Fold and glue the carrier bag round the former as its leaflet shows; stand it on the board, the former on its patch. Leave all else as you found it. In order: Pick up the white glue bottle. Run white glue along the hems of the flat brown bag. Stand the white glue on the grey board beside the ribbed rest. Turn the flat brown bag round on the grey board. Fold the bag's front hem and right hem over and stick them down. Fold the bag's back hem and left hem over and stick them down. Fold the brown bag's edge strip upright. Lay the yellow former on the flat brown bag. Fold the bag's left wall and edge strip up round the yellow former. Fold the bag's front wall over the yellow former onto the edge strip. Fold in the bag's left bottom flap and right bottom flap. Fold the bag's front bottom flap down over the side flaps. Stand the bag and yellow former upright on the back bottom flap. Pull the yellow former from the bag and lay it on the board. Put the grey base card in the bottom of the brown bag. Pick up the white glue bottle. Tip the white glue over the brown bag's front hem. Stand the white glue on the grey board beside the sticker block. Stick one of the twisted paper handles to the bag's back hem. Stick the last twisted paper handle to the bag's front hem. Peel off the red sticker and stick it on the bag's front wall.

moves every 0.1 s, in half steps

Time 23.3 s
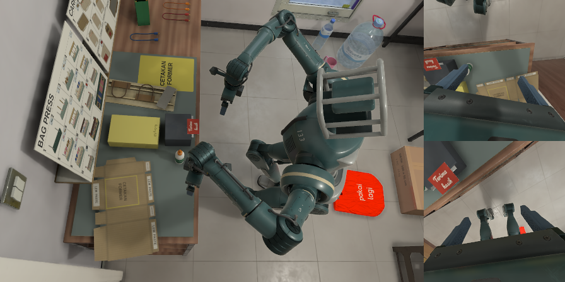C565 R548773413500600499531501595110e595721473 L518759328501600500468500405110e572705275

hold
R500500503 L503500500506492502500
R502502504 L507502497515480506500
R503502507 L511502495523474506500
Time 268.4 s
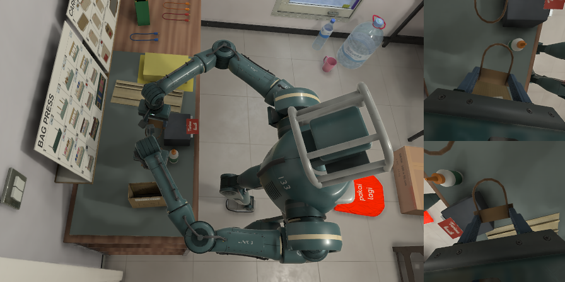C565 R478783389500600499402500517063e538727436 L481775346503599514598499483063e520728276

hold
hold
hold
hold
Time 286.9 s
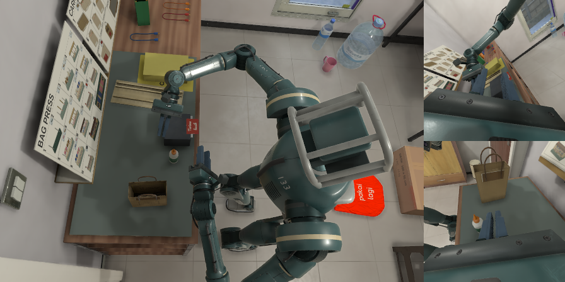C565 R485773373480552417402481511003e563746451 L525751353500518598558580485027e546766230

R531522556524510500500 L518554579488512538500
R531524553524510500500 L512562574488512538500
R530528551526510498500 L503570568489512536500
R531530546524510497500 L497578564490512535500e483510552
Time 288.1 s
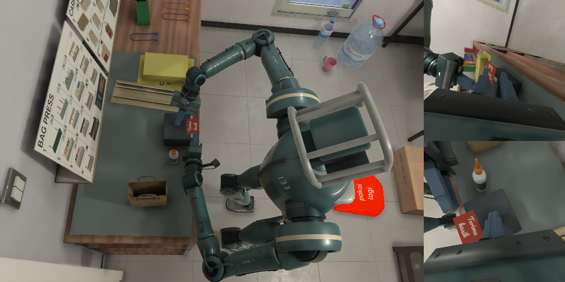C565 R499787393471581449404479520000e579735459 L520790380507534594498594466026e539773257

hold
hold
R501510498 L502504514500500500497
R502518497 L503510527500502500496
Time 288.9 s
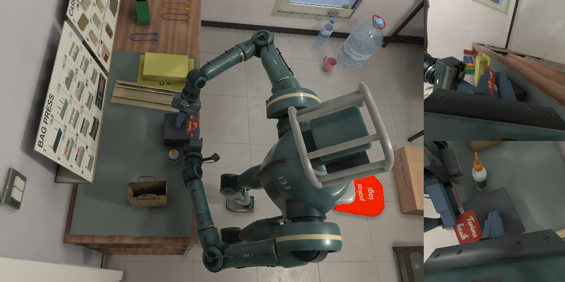C565 R499791392470581449405478520000e579736459 L521793388509534593497594466022e539775265

L498502499500500500497
hold
L500500500498500499497
hold
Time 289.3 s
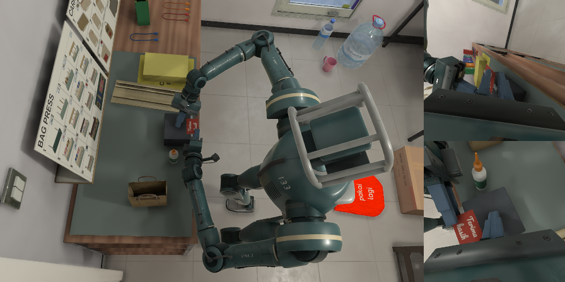C565 R499791392470581449405478520000e579736459 L521793387509535593498594465016e539774265

L499500502500500500497
hold
L499500502500500500497
hold
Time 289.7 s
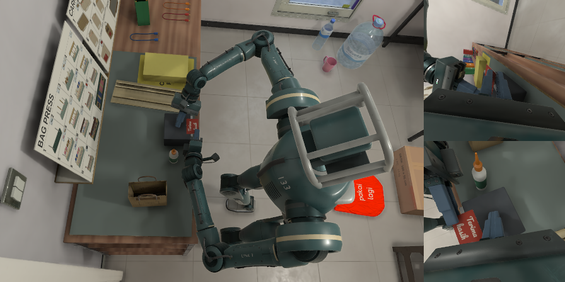C565 R499791392470581449405478520000e579736459 L521793388509535593497594465010e539774265

L500500500500500500497
hold
L500502500500500500497
hold
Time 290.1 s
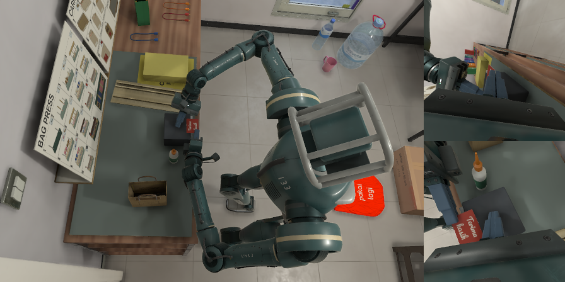C565 R499791392470581449405478520000e579736459 L521792388509534594497594467000e539774265

hold
hold
hold
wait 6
L498504499
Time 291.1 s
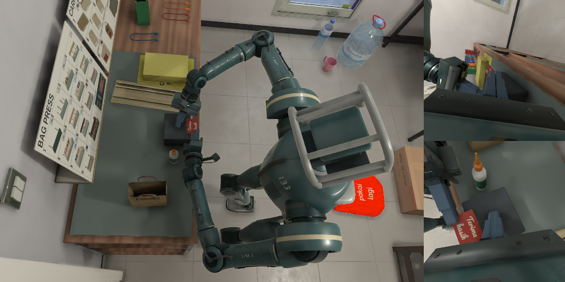C565 R499791392470581449405478520000e579736459 L521792388508533594497594467000e539775265

L498498499
L498494499e488486496
L498486499
L498480499
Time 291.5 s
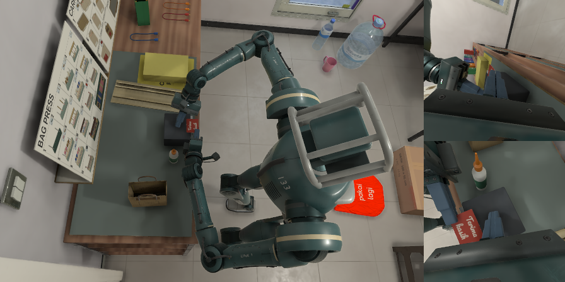C565 R499791392470581449405478520000e579736459 L521790388509534593497594466000e537773264

L500472500
L500466500
R501508498 L500466500
R501500498 L498480499
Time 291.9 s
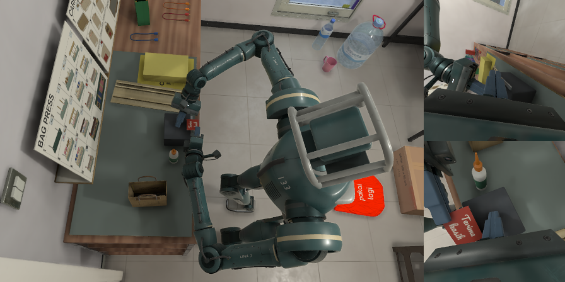C565 R499791392470581449405478520000e579736459 L521784387509535593497594466000e535770264

R503490500
R501478498
R500474500
R500484500
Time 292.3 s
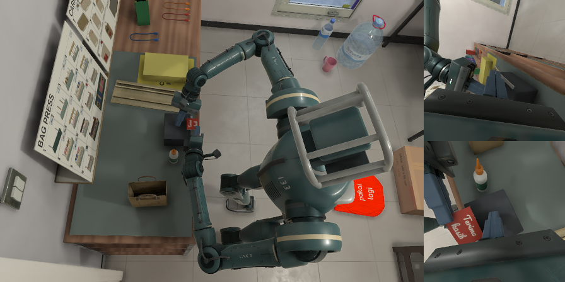C565 R499787392471581449404478520000e579735459 L521783387509535593497594465000e535769264

hold
hold
hold
R493472485498514496500 L515490481494500505500
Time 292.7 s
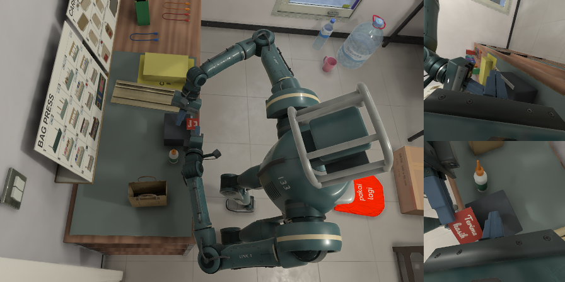C565 R499786392471581449404479521000e579735459 L521783387509535593497594465000e535769264

R489444470495528494510e487492498 L530482460485500511500
R487434452492536494507e475492494 L538478436482500515500
R489446443492536494518 L537484423484500513500
R489458432492536497500 L531490410486500510500
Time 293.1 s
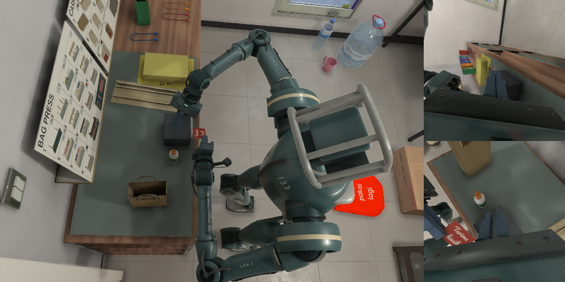C565 R496774382462580453412485545014e574734458 L529779373505546588488588454000e533765253

R492468424491536499525 L527492402490502508500
R494478418492536501500 L525496395494502505500e530474401
R497488417492534501522 L520500394495500504500
R497494417492534504500 L516504394496500502500
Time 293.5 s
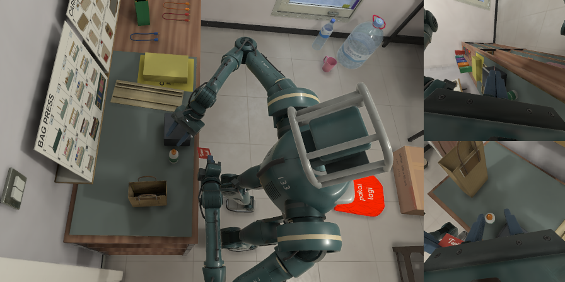C565 R496770364451577459426488566047e562739452 L533778352503551586485585450000e540760233

R497500417491534506518 L516506394
R498506416489532509500 L511508393500502500500
R501514415489532509518 L509510394
R501520418489534512500 L503512395502500497500
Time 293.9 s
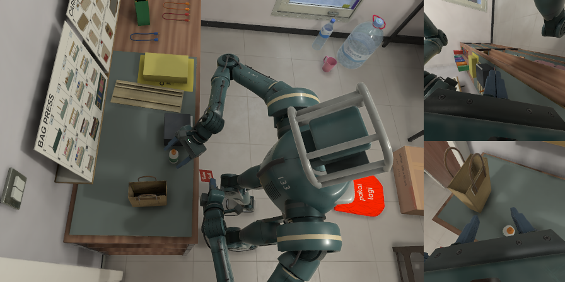C565 R496772347438572467444489582074e547749439 L536780329503551586485585450000e554753213

R503526419488534514514 L501514398505500496500
R503532426489532516500 L495516406508500496500
R504534432487530518500 L494520415507502493500
R505540440486530520500 L491520425509502491500
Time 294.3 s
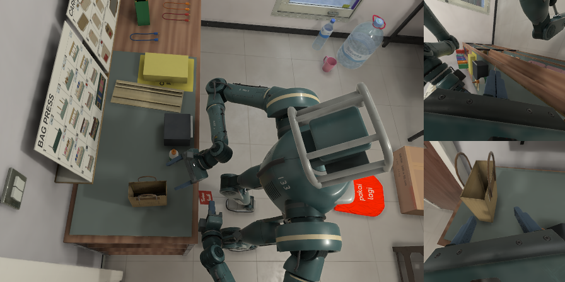C565 R497779331424561478465491593084e539762419 L535784310505547588489588454000e571746201

R505544447488530521500e501554422 L488520433510500492500
R507546456487528522500e508550432 L485520445511500491500
R505546465487526522500e517546444 L482522456512500489500
R507546476488522521500e523542457 L480520469513500492500
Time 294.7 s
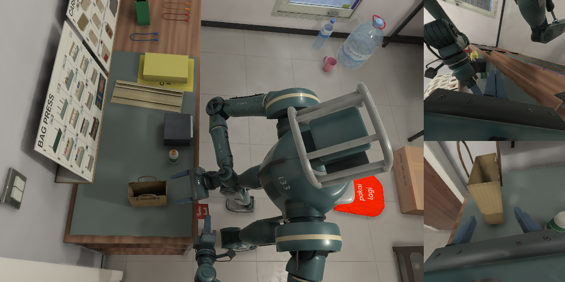C565 R498789323413548489486497599084e541773404 L532788299508539592495592462000e578745198

R506538485492518519500 L482516480510500492500
R505524493495510511500 L489510492506500495500
hold
hold
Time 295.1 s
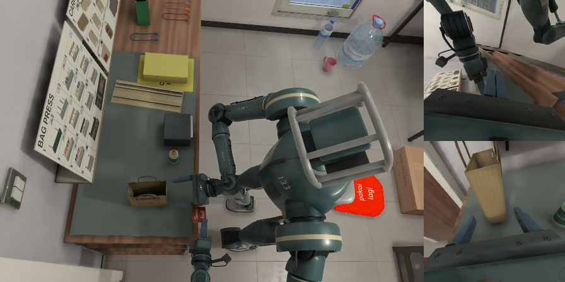C565 R499793321409541494493499600084e544778400 L530790297509535593497594465000e578747199

hold
R477502498500498500497
R453508497
R441510498500498500497
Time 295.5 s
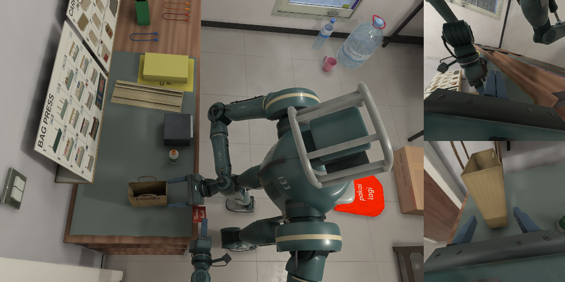C565 R493794321409541493492499600078e543777400 L530790297509535593497594465000e578747199

R443510497e484486501
R445508495500498500497e484484499
R449508496e488486496
R467506499
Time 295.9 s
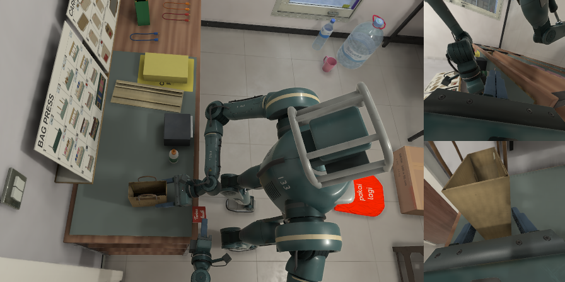C565 R482796320409541492491499600075e540774400 L530790297509535593497594465000e578746199

hold
hold
R501498498500500500497
hold
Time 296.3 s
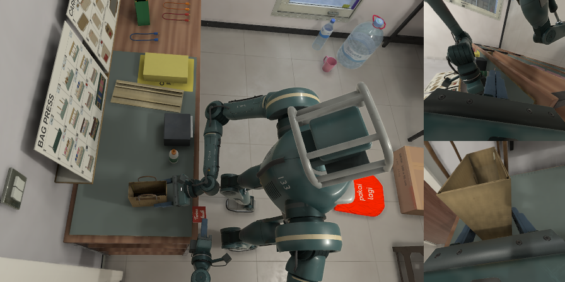C565 R482796320409541492491499600072e540774400 L530790297509535593497594465000e578747199

R500500500500500500497
hold
R500500500500500500497
R500500500
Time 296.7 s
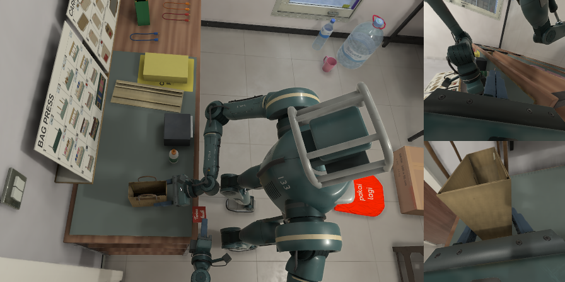C565 R481796320409541492491499600066e540774400 L530790297509535593497594465000e578747199

R500500500500500500497
hold
R500500500500500500497
hold
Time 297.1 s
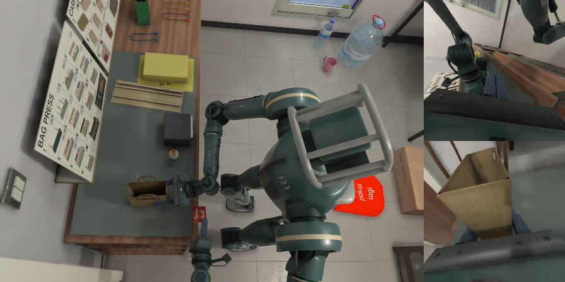C565 R481796320409541492491499600060e540774400 L530790297509535593497594465000e578747199

R500500500500500500497
hold
R500500500500500500497
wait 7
R501482498500496500500 L506498499501504506500
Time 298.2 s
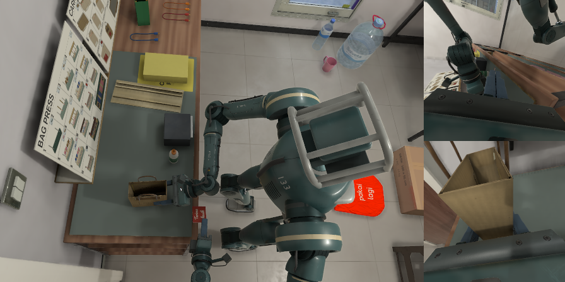C565 R481796320409541492491499600056e540774400 L530790297509535593497594465000e578747199

R502466494500492500500 L508496499502506514500
R504460491501484498500 L514494498506510523500
R508466486504478498500 L515492496507514532500
R508468486504476498500 L512494494506516536500
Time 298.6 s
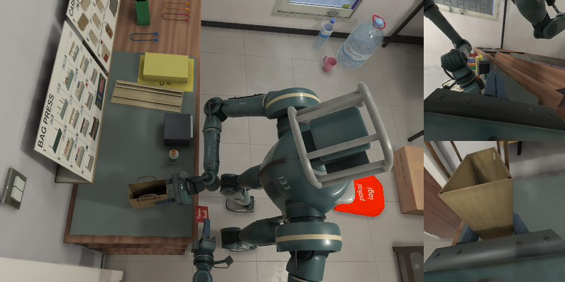C565 R482789318411542483480498598056e538770403 L532789297510533594481593469000e580746198

R510472485503476500500e487474522 L507496493506516536500
R512476486503476500500 L501498491509516536500e501498498
R514478488503476500500 L497500490509516536500
R514480488503476500500 L491502489509516536500
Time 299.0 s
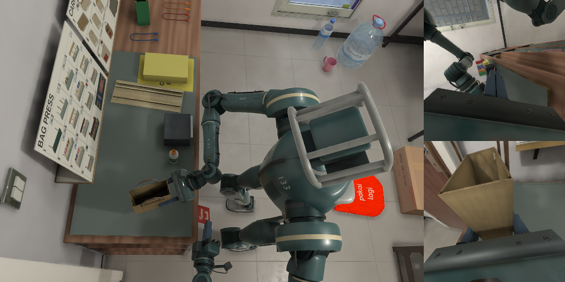C565 R485783315415543469464496593056e536765408 L533788295512531594454586478000e580746198

R515484489503476500500 L489504488509516536500
R515488489500476500500 L483508486509514536500
R517492490500476500500 L479510485511514537500
R519494491501476498500 L473510486511514537500
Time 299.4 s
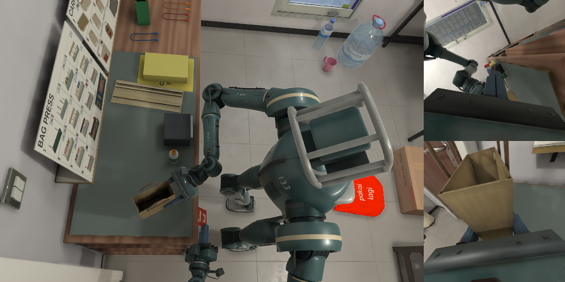C565 R488780313422543455448496585056e536762413 L530789292515528595431572490000e579749199

R519496491501474498500 L471512485512514535500
R519502494498474499500 L467514484512514535500
R519506494497476500500 L464516485512512535500
R518510495498476499500 L460516484511512537500
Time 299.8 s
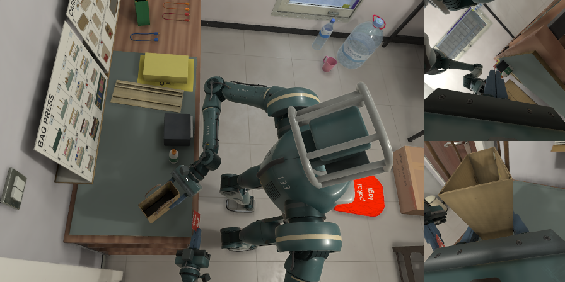C565 R492780311432543441434496575056e537759419 L523792289518524595415552503000e576756203

R519514497498474499500e505480528 L458518483514512536500
R517518500497474500500e507480529 L454518485514512536500e468530529
R516524501497476500500 L453520487515512535500e463528532
R515528503496476499500 L452520488515512535500
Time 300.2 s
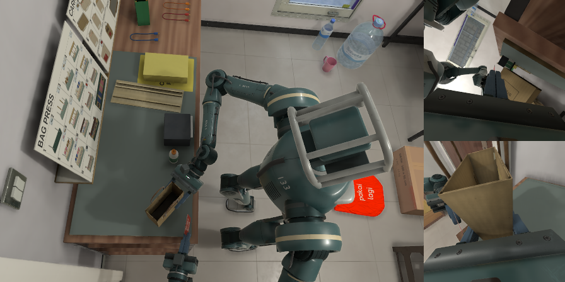C565 R495784311443542429421497561056e538755425 L514796285521519596405527515000e569762209

R516532501497474498500 L452522488515510535500
R513536506497476498500 L454520490515508535500
R510538507496478499500 L457518492514508532500
R507536505496486499500 L473512496509506519500
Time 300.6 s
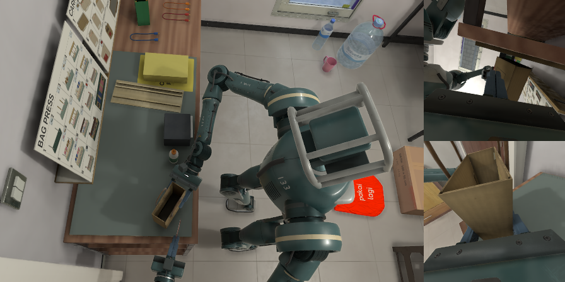C565 R498791312457541419412499547056e540753428 L504800283523514596403501523000e561768218

R502530501
R501516498
hold
hold
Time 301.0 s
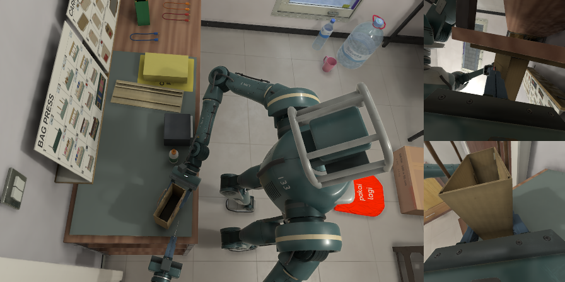C565 R498795312459540418411500545056e541755428 L503801283524513596403498524000e560769220

hold
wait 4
R501500498500500500508 L499500509
R502500497500500500516 L499500519
R502500497 L498500523
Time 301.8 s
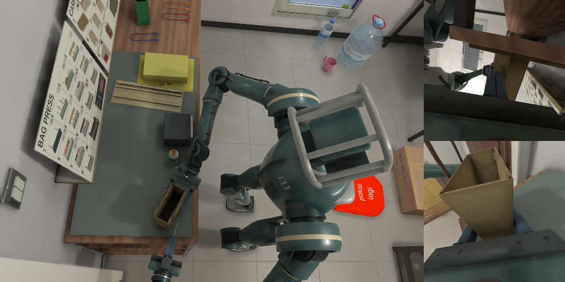C565 R499795312459540418411500545068e541756428 L503801285524513596403498524000e559769220

R504500498500500500512 L498500523
R504500498 L498500523
R504500498 L498500520
L498500513
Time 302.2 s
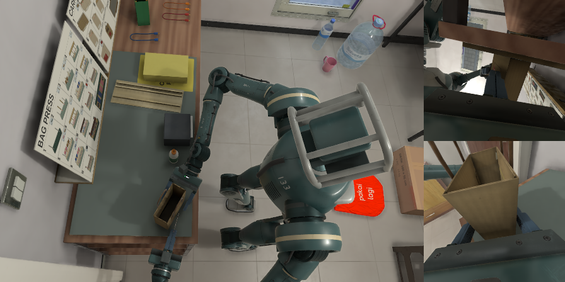C565 R499795311459540418411500545080e541756428 L503801289524513596403498524000e559770222

hold
hold
hold
L504500512
L507500525
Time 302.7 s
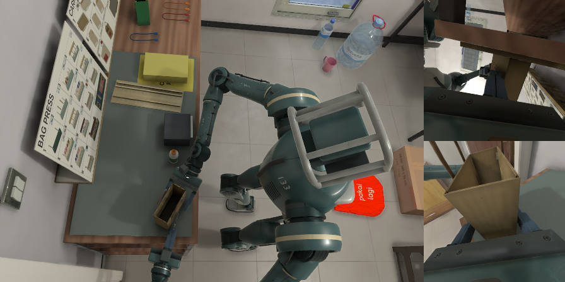C565 R500795311459540418411500545080e541756428 L502801291524513596403498524000e559770222

L511500532502498501500
R499500502500500500497 L510500531e504500498
L507500525e500498500
R498500503502500501497 L503500519e498502503
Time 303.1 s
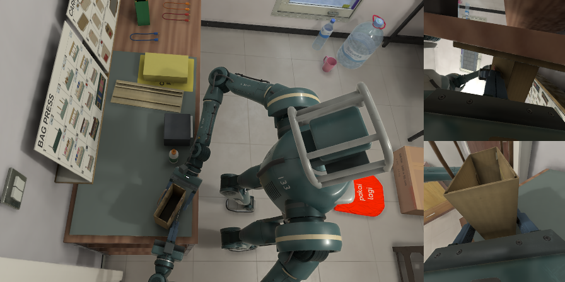C565 R499795311459540418411500545077e541756428 L504801297523513597403498523000e560771222

R499502502502500501497 L501502513
R499500502500500500497
hold
hold
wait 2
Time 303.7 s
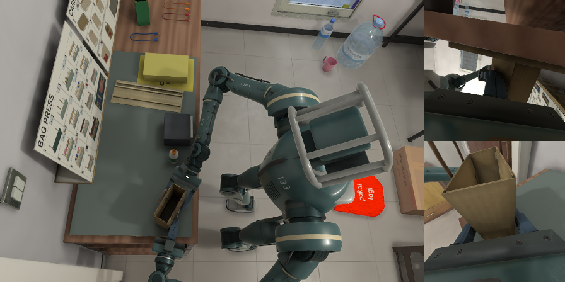C565 R499795312459540418411500545073e541756428 L505801299523513597403498523000e559772223

R500500500500500500497
hold
R500500500500500500497
hold
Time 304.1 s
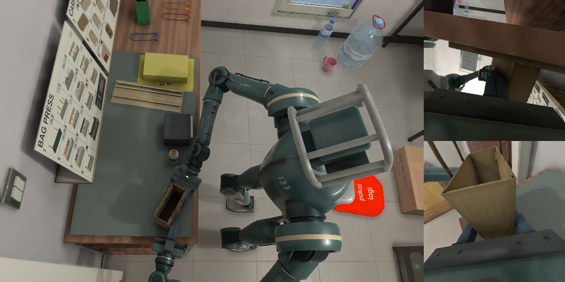C565 R499795312459540418411500545067e541756428 L505801299523513597403498523000e559772223

R500500500500500500497
hold
R500500500500500500497
hold
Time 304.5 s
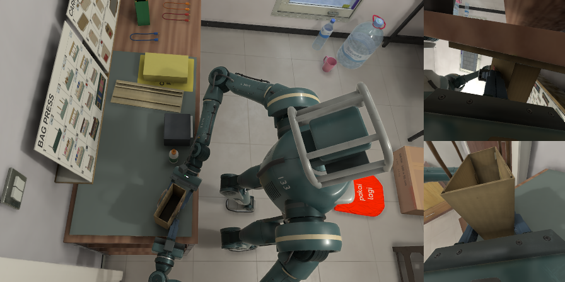C565 R499795312459540418411499545061e541756428 L505801299523513597403498523000e559772223

R500500500500500500497
hold
R501500498500500500497
hold
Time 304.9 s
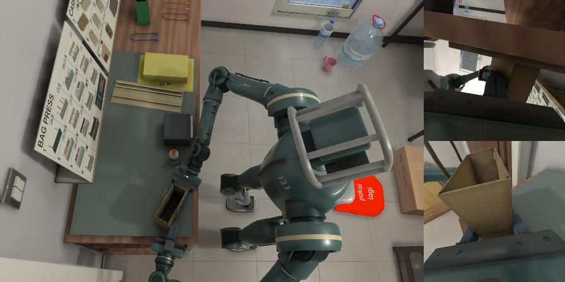C565 R499795312459540418411499545057e541756428 L505801299523513597403498523000e559772223

R500500500500500500497
R500500500
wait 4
L500500500500500500507
L503500500
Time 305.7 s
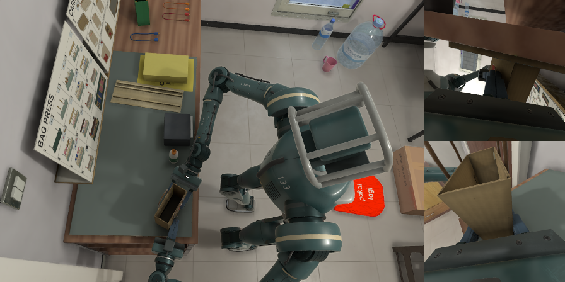C565 R499795312459540418411499545056e541756428 L505801299523513596403498523004e559772223

L504500498500500500509
L504500498
L501500498500500500504
L504500498
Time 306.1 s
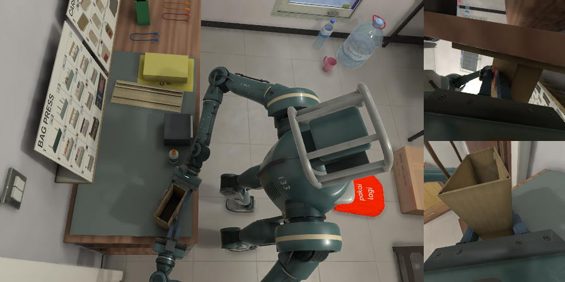C565 R499795312458540418411499545056e541756428 L505801298523513596403498524012e560772222

L501498491
R500500500 L497496481
R498500503 L492496473
R495500504 L492496470
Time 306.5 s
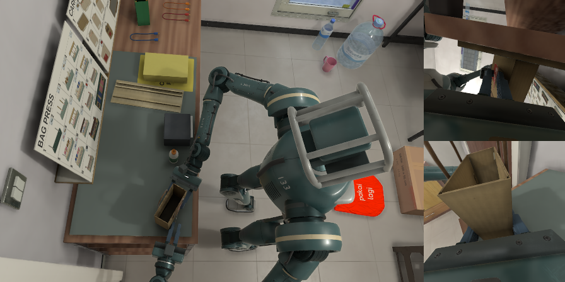C565 R499795312459540418411499545056e541756428 L505800294523513596403498523012e560771221

L494498477
L496498488
L500500497
hold
hold
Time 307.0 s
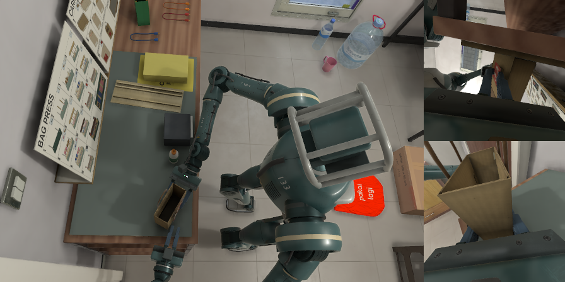C565 R499795312459540418411500545056e541755428 L504800292523513596403498523012e560770221

L509492516
L514486532
L517482541
L514484539
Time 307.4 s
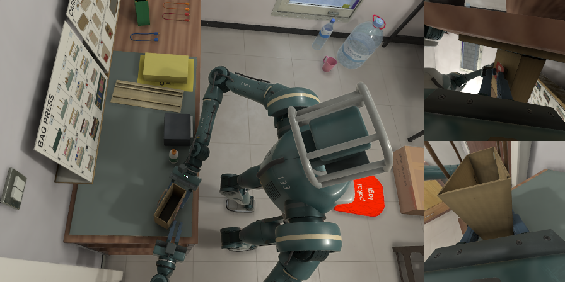C565 R499795312459540418411499545056e541755428 L506798297523513596403498524012e562771220

L507488532
L500494522
L494498508
L493500495e491492499
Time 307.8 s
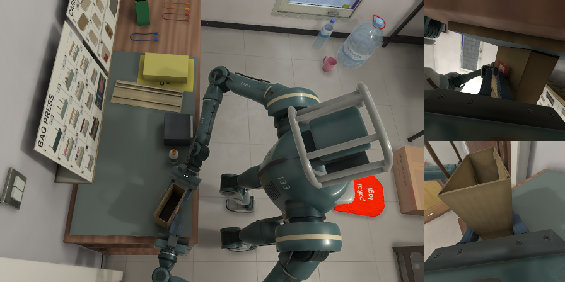C565 R498795312458540418411499545056e541755428 L507796302523513596403498524012e561771221

L492500487e493492495
L491500484
L491500484
L491500484
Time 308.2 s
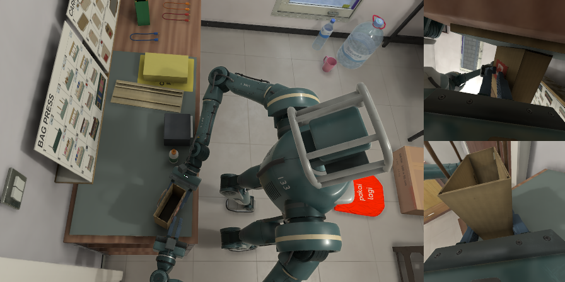C565 R498795312458540418411499545056e541756428 L506796299523513596403498524012e560770220

L490500486
L492500487
hold
L498500496
